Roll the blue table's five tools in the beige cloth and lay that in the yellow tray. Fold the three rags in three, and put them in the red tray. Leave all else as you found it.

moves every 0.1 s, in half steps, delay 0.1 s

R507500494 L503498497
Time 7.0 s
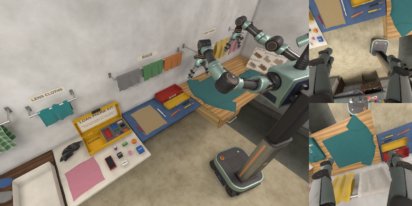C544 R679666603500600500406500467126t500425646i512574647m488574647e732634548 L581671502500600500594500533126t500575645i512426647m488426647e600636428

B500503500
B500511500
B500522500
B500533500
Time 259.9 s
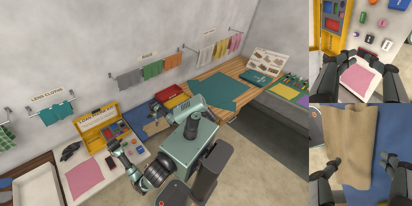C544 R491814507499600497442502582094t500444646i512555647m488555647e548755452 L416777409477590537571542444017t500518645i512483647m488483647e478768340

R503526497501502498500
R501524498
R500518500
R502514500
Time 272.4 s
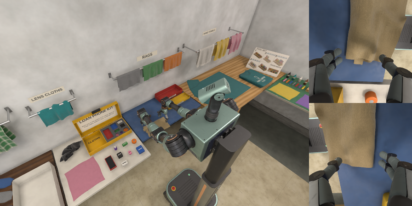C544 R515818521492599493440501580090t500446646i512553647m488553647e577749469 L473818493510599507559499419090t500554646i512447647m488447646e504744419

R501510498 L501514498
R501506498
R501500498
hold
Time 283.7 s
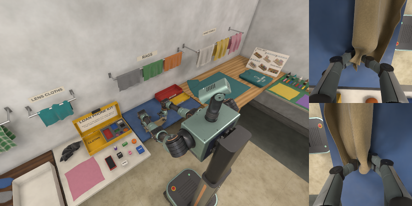C544 R515820521491599493441501580002t500497644i512513649m488519644e576748470 L473820493510599507559500420006t500507644i512491649m488478644e503743420

R502492500502500501500 L501492496
R502488500 L501488496502500501500
R504484499502500501500 L501482496t500482491i500524489m500503499
R504480499503502503500 L501478498504500501500t500488495i500519492m500498501
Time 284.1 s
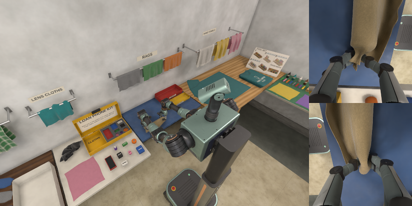C544 R515818521490599494441499581002t500497644i512512649m488519644e577750468 L473817493510599509560501420006t500507645i512491649m488478644e505746418

R502480500t500517491i500475490m500499500 L501478496t500491496i500517493m500495501
R502480500501500504500t500515493i500477491m500499500 L503480495504500501500
R500478500t500509496i500482493m500504501 L503480497m500498500
R502478500503500503500t500509496i500481493 L503480497502500501500
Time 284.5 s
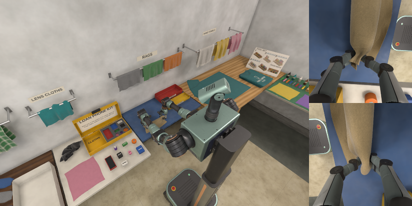C544 R515814521488599495441497581003t500497645i512512650m488522645e578751467 L473814492509599511560503420008t500507645i512491649m488473645e507748416

R500478498 L501478498504500501500t500488495i500519492m500502500
R501480498503500503500t500510496 L501480496t500486493i500521491m500504499
R502482500 L501482496502500501500t500484492i500522490m500505499
R502486500 L501484498502500501500t500483491i500524489m500506498
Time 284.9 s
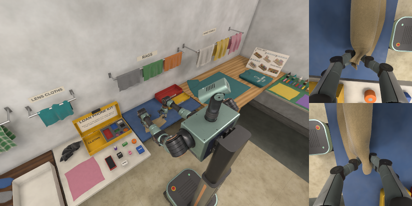C544 R515811521486599497442494581004t500497645i512512650m488523645e579752465 L473810492508599513560506420007t500507645i512491650m488475645e508750415

R502488500500502502500 L503490497t500481490i500526488m500507498
L501492498t500480489i500526487m500507498
R501496498m500499500 L501494498
R501496498
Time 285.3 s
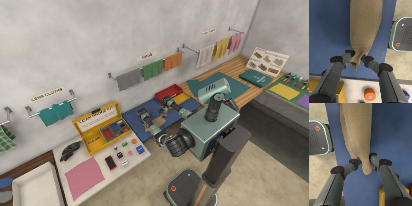C544 R515809521485599498442493581004t500497645i512512650m488524645e579753465 L473809492508599514560506420005t500506645i512490650m488477644e509750415

hold
hold
R500496500500498502500 L500496498502500501500
R499492502501498504500 L500492500504500501500
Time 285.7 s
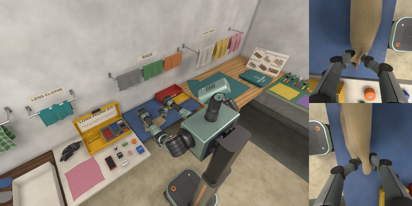C544 R515809521485599498442493581004t500497645i512512650m488523645e579753465 L473809492508599514560507420005t500506645i512490650m488477644e509751415

R499488504503500505500 L500490500506498501500
R497486505503500505500 L499486502508496500500
R496482507504498507500 L497482503508496500500
R494480510502498510500 L495480503511496502500
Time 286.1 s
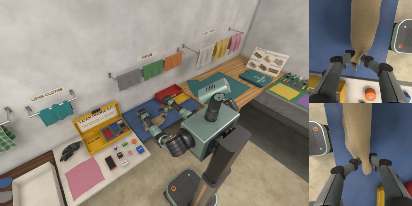C544 R514807523481598500442489580004t500497645i512512650m488523645e579753465 L472807493508598520561511422005t500506645i512490650m488477644e509752413

R494480510503498512500 L495480503513496501500
R492480510505498511500 L495480505513496501500
R492478508505498511500i500480492 L495478505511494502500
R494478508505500511500 L497480503511494502500
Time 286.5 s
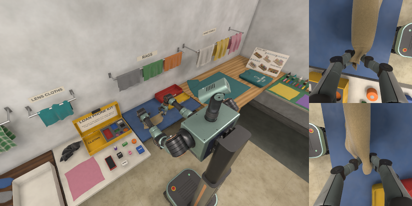C544 R512803526473596502442482579004t500497645i512512650m488523645e581754465 L471803495506596528564518425005t500506645i512490650m488477644e510754411

R496482507502500510500 L497482503511496502500
R496486507502500508500 L497484503508498500500
R497488505501498506500t500511495 L499486502506498501500
R499490504503498503500 L499490502504498501500
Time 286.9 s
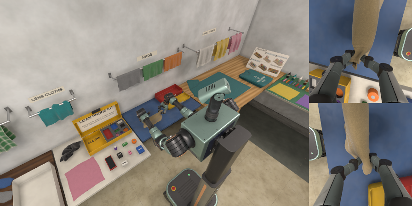C544 R510800527467594503442477579004t500497645i512512650m488523645e582754466 L470800496504594534566523428005t500506644i512490650m488477644e511755409

hold
R500496498500500502500 L502496500502500500500
hold
R501498498
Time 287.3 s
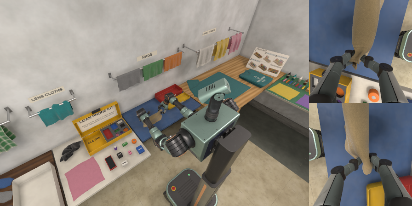C544 R510799528466594504443476578004t500497645i512512650m488523645e582754466 L470799496504594535566524429005t500506644i512490650m488477644e511755409

hold
hold
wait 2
B500499500
B501498500
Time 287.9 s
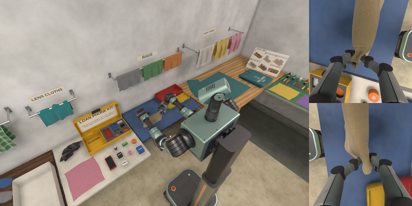C544 R510799528466594504443476578004t500497645i512512650m488523645e582754466 L470799496504594535566524429005t500506644i512490650m488477644e511755409

B501497500
hold
R502498500 B500497499
B501497499
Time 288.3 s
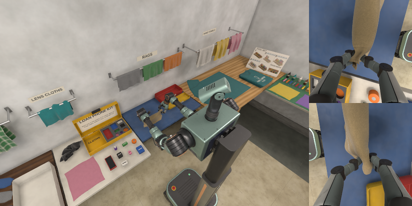C544 R511799529466594504443476578004t500497645i512512650m488523645e583754467 L471799497504594535566524429005t500506644i512490650m488477644e511755410

B501496500
L501498498 B501496500
B501496500
B502496500
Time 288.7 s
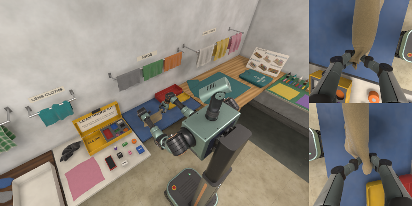C544 R512799530466594504443476578004t500497645i512512650m488523645e584754468 L472799499504594535566524429005t500506644i512490650m488477644e513756411

B502496500
B501495499
B501495499
B502495499
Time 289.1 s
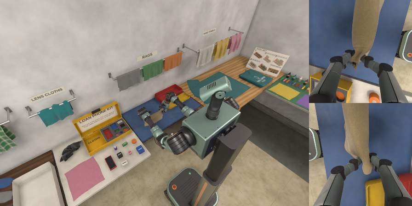C544 R514799532466594504443476579004t500497645i512512650m488523645e585754470 L473799500505594535566524428005t500506644i512490650m488477644e514756413

B502495500
B501495500
B501494500
B502494499
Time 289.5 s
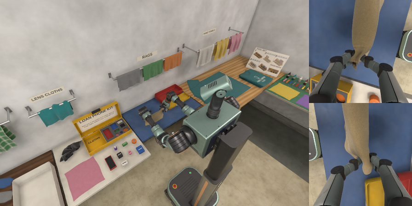C544 R515800534466594504443477579004t500497645i512512650m488523645e587754472 L475800502505594535566523428005t500506644i512490650m488477644e515756415

B502494499
B502495500
B501495500
B501495500
